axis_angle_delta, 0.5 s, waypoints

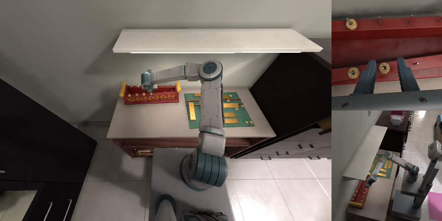R 631 270 142, 50 2 -86, 5 -100 0, 32. Base. Camera -4 151 775, 57 0 -82, 1 -100 0

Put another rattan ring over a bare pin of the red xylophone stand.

position: -1.4 -10.7 3.1; rotation: -0.75 0.60 0.27 0.1
base: 0.0 0.0 0.0
